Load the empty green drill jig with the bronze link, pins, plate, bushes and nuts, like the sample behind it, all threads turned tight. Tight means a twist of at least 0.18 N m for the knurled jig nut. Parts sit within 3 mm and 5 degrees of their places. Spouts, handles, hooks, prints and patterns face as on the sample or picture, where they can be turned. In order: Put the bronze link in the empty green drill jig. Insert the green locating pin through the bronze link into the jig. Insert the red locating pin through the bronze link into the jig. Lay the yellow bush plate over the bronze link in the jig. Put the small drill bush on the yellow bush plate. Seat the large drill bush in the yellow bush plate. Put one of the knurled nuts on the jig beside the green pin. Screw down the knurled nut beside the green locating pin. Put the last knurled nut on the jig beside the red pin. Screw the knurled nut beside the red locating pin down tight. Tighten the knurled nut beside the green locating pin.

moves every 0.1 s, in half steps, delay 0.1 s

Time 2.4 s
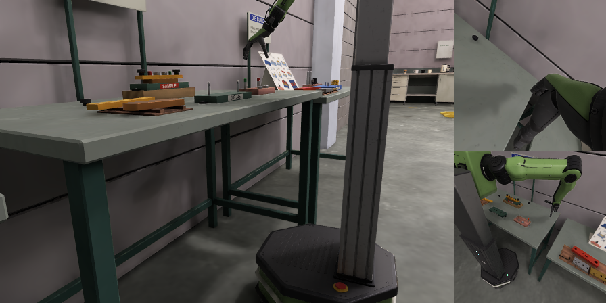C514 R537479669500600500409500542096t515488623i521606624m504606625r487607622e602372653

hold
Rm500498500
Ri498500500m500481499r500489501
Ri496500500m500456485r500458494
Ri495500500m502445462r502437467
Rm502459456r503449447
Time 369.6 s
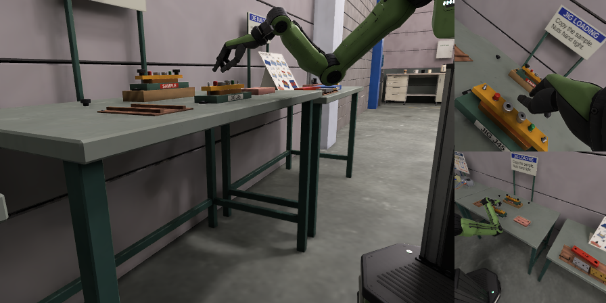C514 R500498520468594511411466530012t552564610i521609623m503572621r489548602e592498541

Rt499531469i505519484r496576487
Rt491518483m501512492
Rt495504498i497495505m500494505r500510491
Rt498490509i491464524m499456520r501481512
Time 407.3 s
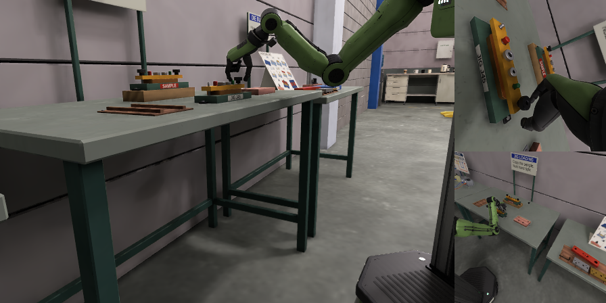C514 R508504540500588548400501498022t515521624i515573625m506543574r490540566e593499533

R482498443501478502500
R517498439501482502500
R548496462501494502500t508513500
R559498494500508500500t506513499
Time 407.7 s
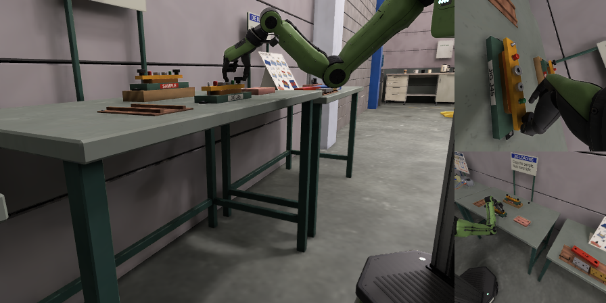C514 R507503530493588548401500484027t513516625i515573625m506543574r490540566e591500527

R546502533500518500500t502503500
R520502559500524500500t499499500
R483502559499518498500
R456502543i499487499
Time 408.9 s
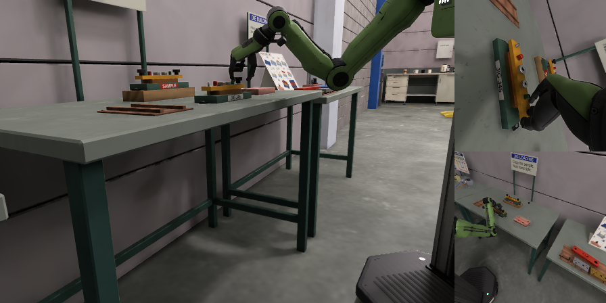C514 R513503531494588548401500488020t517523624i515573625m506543574r490540566e595502529

R483502559499518498500
R456502543i499488499
R445498503500492500500i500494499
R451500466500482500500i500499500
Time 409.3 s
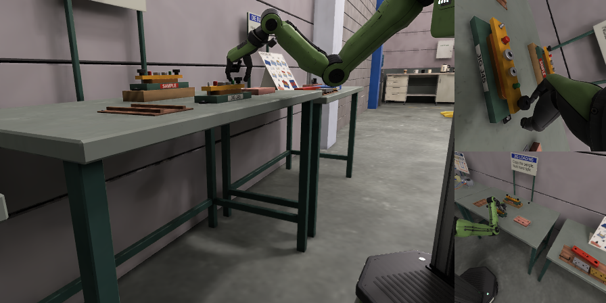C514 R508504540499588548400501498022t516521624i515573625m506543574r490540566e593499533

R482500443500478500500
R517498439501482502500
R546496463501494502500t508513500
R559498494500506500500t506513499
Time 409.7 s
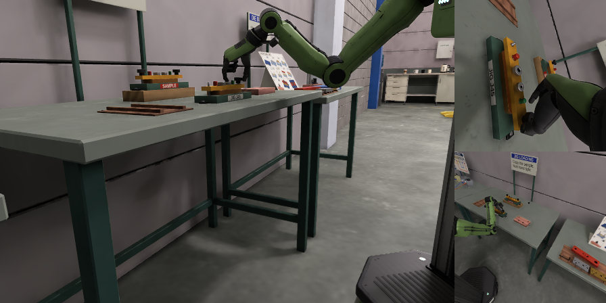C514 R507504530493588548401500484028t514516625i515573625m506543574r490540566e591500527

R546500533500518500500t501504500
R522502552500522500500t499499500
R486502531499510498500
R466502503499496498500i499488499
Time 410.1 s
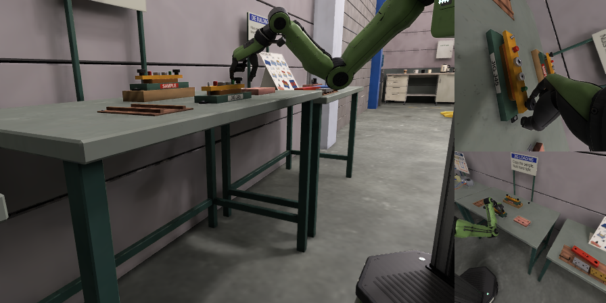C514 R513504535497588548400500495026t516522624i515583626m506544574r490540566e596502532

R473498493i500490499
Ri500497500
R499500496500498500500i500501500
hold
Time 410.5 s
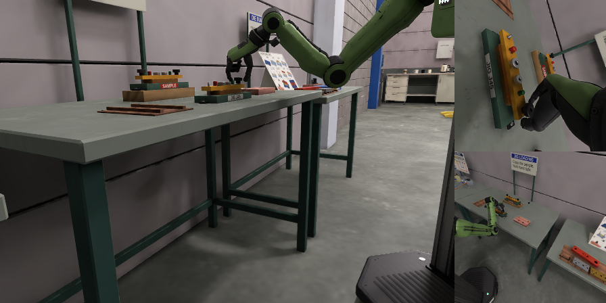C514 R509504535496588548400500492022t515521624i515572625m506543574r490540566e593500530

R500500500
hold
R492500502
R466496505500498500500
R452494499500494500500
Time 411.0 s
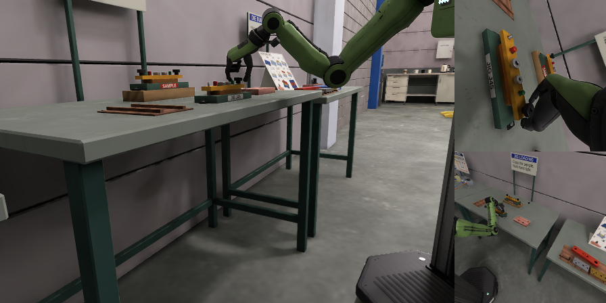C514 R508504535496588548400500491023t515521624i515573625m506544574r490540566e593500530

R476494473500488500500
R512496453501486502500t500514499
R549496466501496502500t502519499
R568498498500508500500t501517498
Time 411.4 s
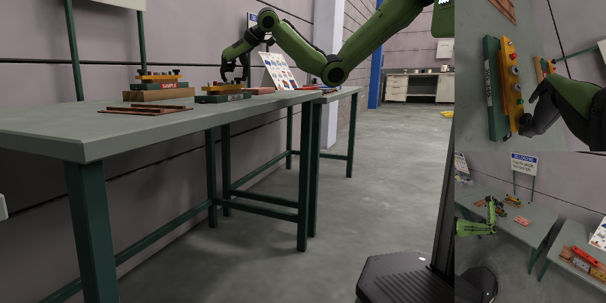C514 R505503531493588548401501485033t514510625i515573625m506544574r490540566e590500526

R555500535500520500500t500504500
R523500556500524500500t500498500
R480502557501518498500t500496501
R450504547501506498500i499485500
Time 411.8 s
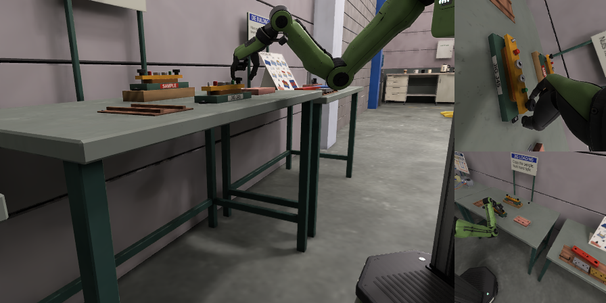C514 R514503534497588548400499494026t515524624i517585626m506544574r490540566e596501532

R438500507500492500500t500498500i500491499
R442500464500480500500t500499500i500498500
R477500440500478500500
R518498439499484502500i499502500
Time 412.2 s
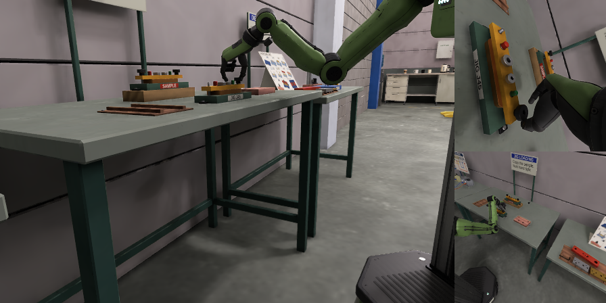C514 R503503537497588548400501491027t511515624i515571625m506543574r490540566e589497529

R553496458499496502500t511515500
R566496492500508500500t509516499
R555500535500518500500t502505500
R525502562500524500500t499499500
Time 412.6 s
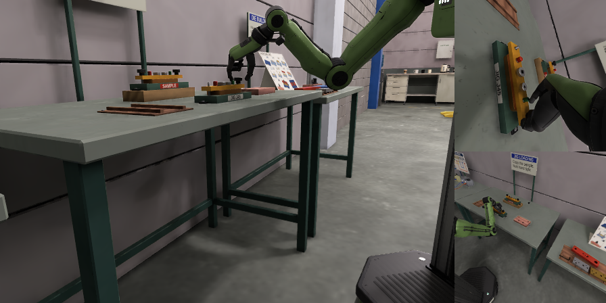C514 R512503529494588548401500487022t516522624i515573625m506544574r490540566e594502528

R481502559501518498500
R450504545i499485499
R437500505500492500500
R443500466500480500500i500498500
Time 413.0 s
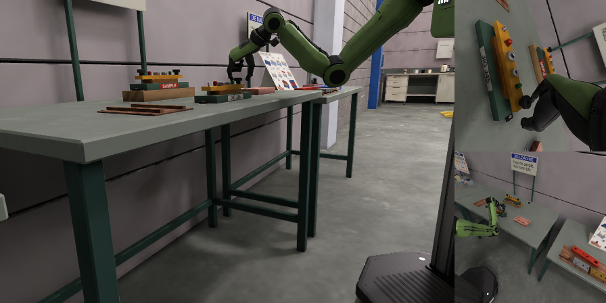C514 R508503540499588548400501497022t515521624i515573625m506543574r490540566e591498531

R478498442500478500500
R517498439501482502500t504506500
R551496459499494502500t510515500
R566498492500508500500t507516499
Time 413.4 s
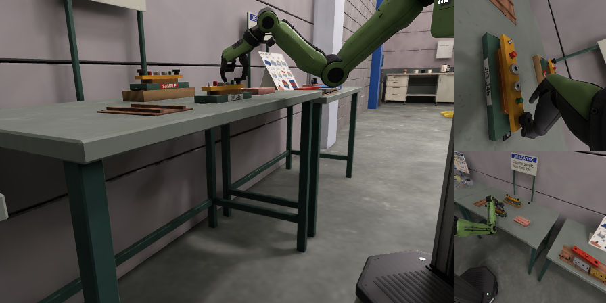C514 R505504531493588548401501484034t510509624i515573625m506543574r490540566e591500526

R555500535500520500500t502505500
R527502561500524500500t499499500
R481502559499518498500
R450504547499508498500i499485499
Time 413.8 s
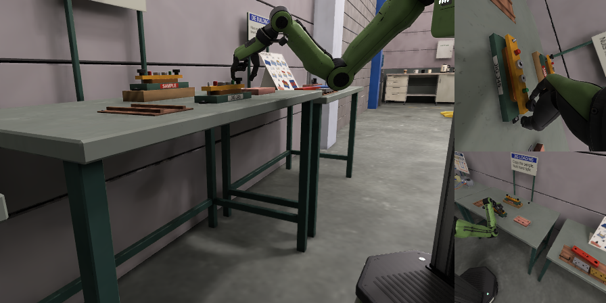C514 R513503536498587549400500496027t516522624i515584626m506544574r490540566e595500533

R438498507500492500500
R443498466500480500500i500498500
R477498440500478500500i500501500
R516498438501482502500t504506500
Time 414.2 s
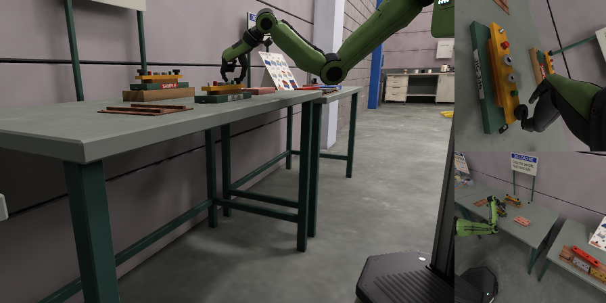C514 R503504537497588548400501491028t511515624i515572625m506543574r490540566e590497529

R553496458499494502500t510515500i500501500
R567498494500508500500t508516500
R553500535500520500500t502504500
R525502560500524500500t499499500
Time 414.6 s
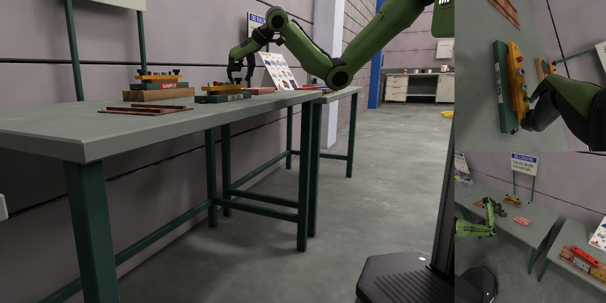C514 R513503530494587548401500488021t517523624i515574625m506543574r490540566e596502531

R480502557501518498500i499495500
R450504545i499485500
R438500507500492500500
R443498466500480500500i500498500
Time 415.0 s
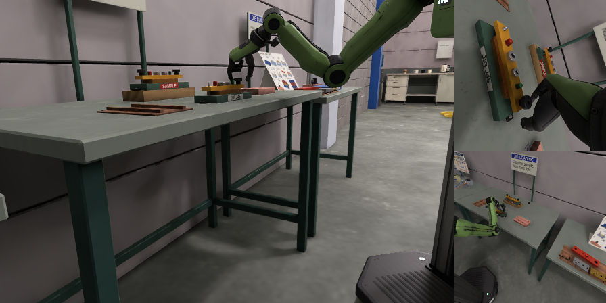C514 R509504540500588548400501498023t515521624i515574626m506543574r490540566e593499533

R477498440500478500500i500501500
R518498437499482502500
R553496458499494502500t511515501
R567498494500508500500t508516500
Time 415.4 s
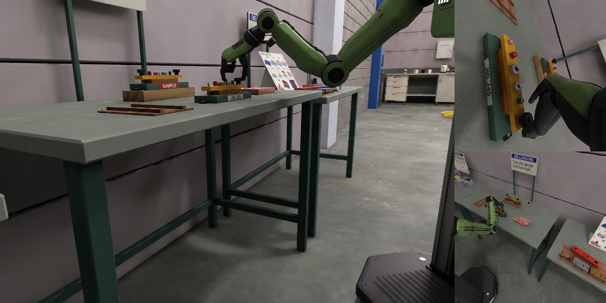C514 R506504530492588548401500484028t513515625i515573626m506544574r490540566e593501527

R553500535500520500500t502504500
R527502555500522500500t499499500
R484502531501508498500
R460504507501496498500i499486499
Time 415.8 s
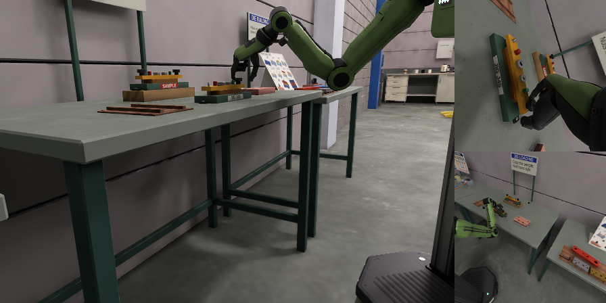C514 R514503534496588548400499494027t516523625i517585626m506544574r490540566e596502532

R472500495500494500500i499488499
R490498494i499496500
R497498497i499500500
Ri500502500
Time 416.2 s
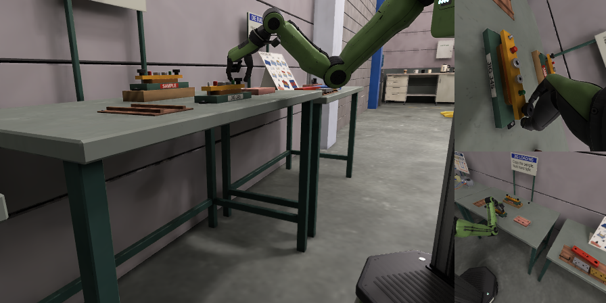C514 R509504535496588548400500491021t515521625i515571625m506543574r490540566e593500530

R499500498
hold
hold
R500500500
R492500502500498500500
